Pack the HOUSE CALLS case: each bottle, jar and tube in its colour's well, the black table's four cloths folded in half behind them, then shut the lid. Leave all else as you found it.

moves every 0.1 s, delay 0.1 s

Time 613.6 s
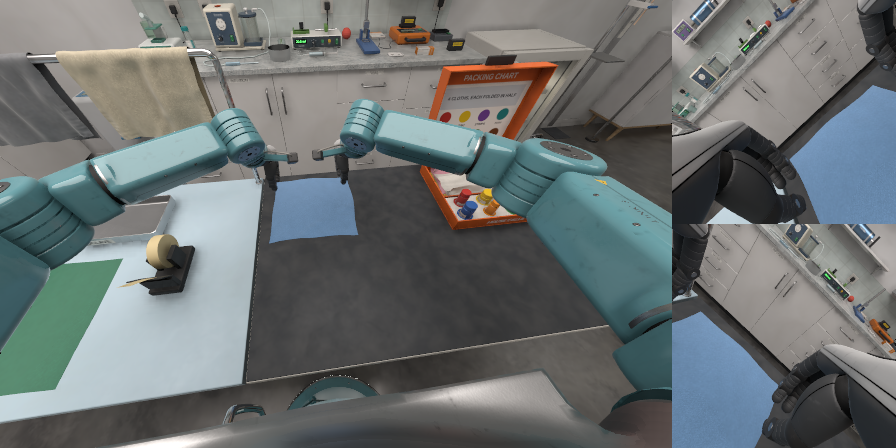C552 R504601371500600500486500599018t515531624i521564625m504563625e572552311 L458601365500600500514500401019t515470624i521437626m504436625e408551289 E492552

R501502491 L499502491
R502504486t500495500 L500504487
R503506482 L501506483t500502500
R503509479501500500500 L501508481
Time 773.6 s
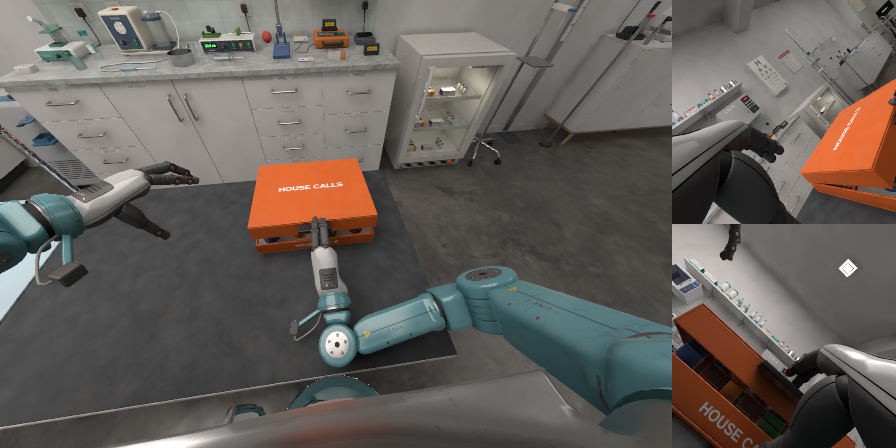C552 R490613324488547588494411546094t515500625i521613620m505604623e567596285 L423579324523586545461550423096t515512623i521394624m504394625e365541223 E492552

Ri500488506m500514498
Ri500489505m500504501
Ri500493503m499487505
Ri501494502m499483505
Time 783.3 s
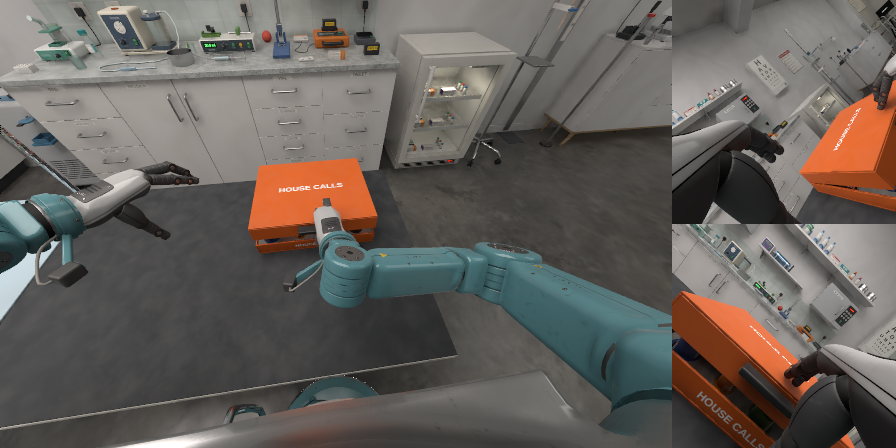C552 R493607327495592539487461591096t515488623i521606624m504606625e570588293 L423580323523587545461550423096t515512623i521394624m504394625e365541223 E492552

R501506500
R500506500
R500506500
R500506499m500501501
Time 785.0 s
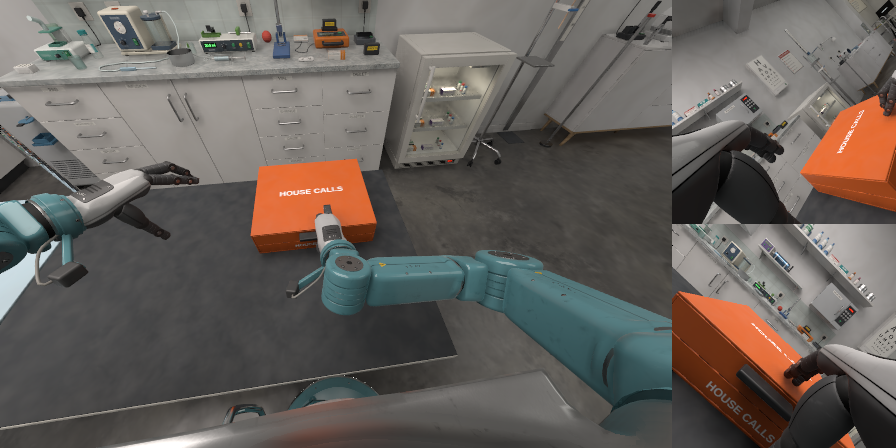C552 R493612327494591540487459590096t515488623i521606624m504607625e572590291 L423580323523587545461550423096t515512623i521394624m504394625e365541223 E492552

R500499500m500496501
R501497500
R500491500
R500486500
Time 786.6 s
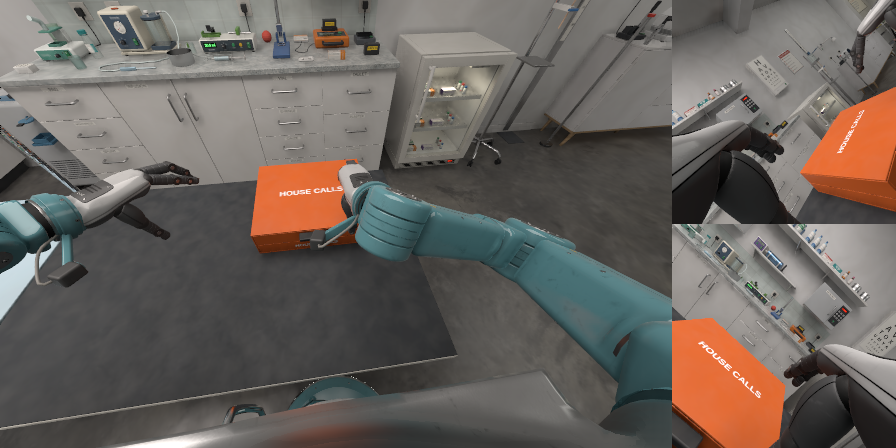C552 R506583331495593537488462592096t515488623i521606624m504606625e577580298 L423580323523587545461550423096t515512623i521394624m504394625e365541223 E492552

R513481505499500500500
R511485504
R508490502
R505494502
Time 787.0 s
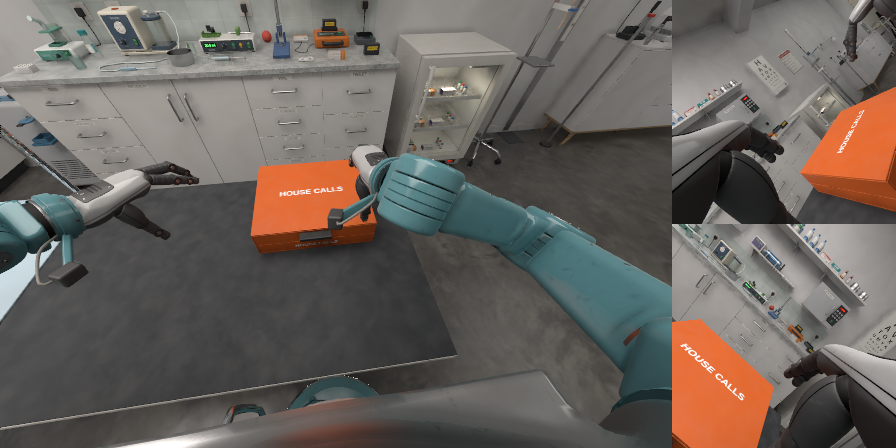C552 R512576333495593536487464592096t515488623i521606624m504606625e581575300 L423580323523587545461550423096t515512623i521394624m504394625e365541223 E492552

R502497501
hold
hold
hold
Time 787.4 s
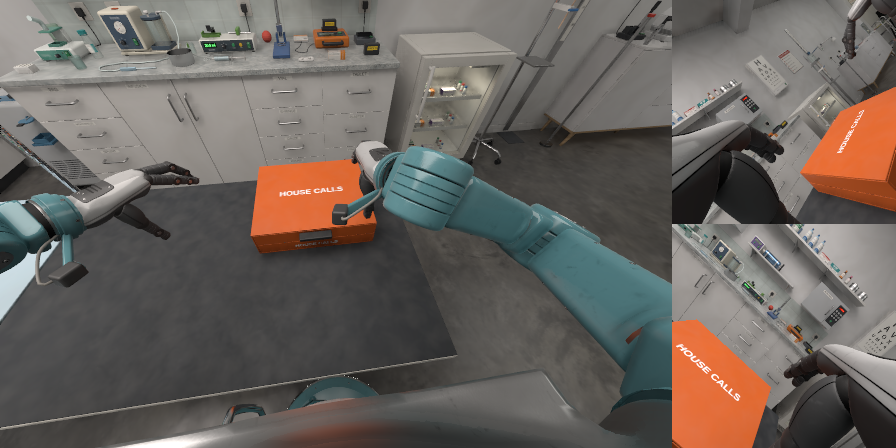C552 R513575333495593536487463592096t515488623i521606624m504606625e582574300 L423580323523587545461550423096t515512623i521394624m504394625e365541223 E492552

hold
hold
hold
hold
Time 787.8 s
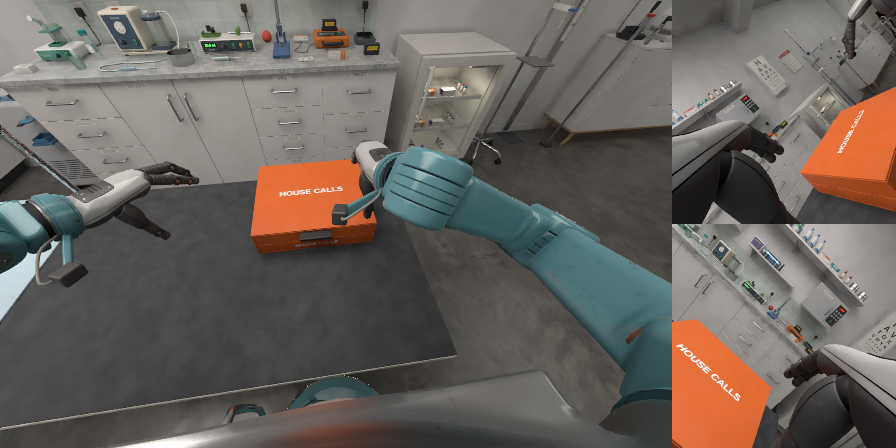C552 R513575333495593536487463592096t515488623i521606624m504606625e582574300 L423580323523587545461550423096t515512623i521394624m504394625e365541223 E492552

hold
hold
hold
hold
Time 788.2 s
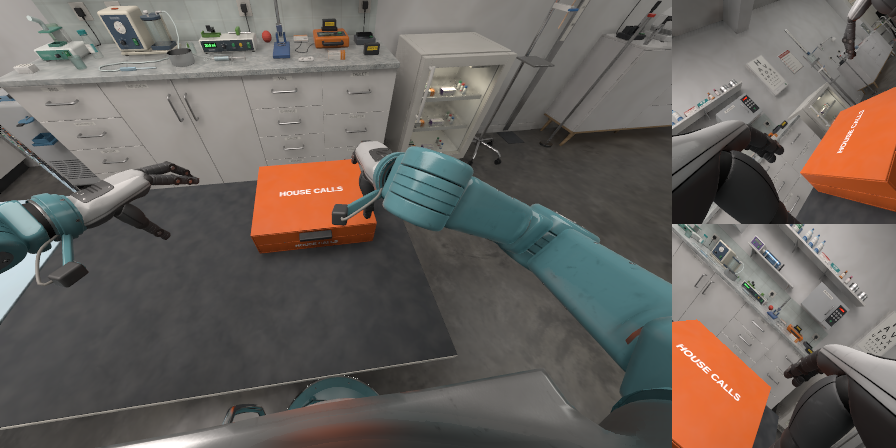C552 R513575333495593536487463592096t515488623i521606624m504606625e582574300 L423580323523587545461550423096t515512623i521394624m504394625e365541223 E492552

done
